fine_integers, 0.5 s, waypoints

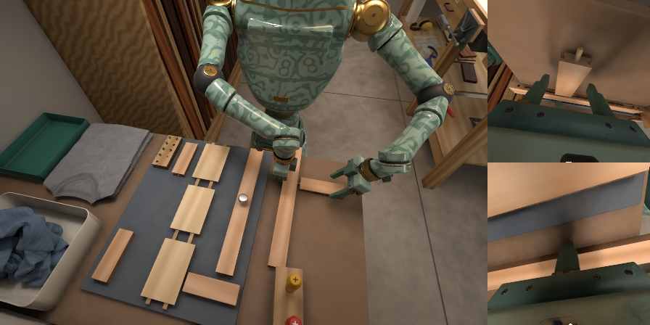R 468 56 816, 0 0 -100, -100 1 0, 0. L 472 238 839, 0 -56 -83, 100 0 0, 72. Base. Camera 966 70 1569, -57 -17 -80, -24 97 -3
46837,5557,81645,22077,-22329,-13,0,47243,23774,83890,18837,18832,-5694,7177,0,0,0

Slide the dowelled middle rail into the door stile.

46929,5539,81700,22029,-22305,50,17,46663,25228,90072,20877,19841,-4102,3059,-16,18,14
